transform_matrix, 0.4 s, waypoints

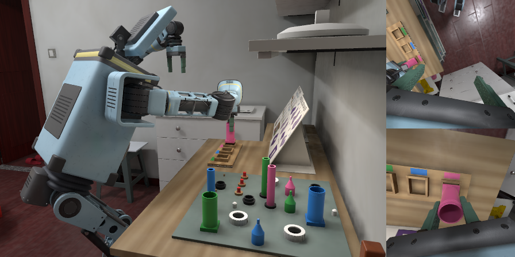R 635 -124 112, 1 0 -100, 56 83 1, 41. L 484 120 403, 0 0 -100, 0 100 0, 110. Base. Camera -384 -1179 476, 58 78 -24, 80 -60 -3
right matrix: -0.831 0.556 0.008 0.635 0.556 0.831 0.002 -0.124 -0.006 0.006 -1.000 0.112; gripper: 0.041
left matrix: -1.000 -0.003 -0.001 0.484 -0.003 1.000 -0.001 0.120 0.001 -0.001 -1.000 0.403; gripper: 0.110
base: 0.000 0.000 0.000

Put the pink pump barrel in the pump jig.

right matrix: -0.831 0.556 0.008 0.635 0.556 0.831 0.001 -0.123 -0.006 0.006 -1.000 0.102; gripper: 0.031
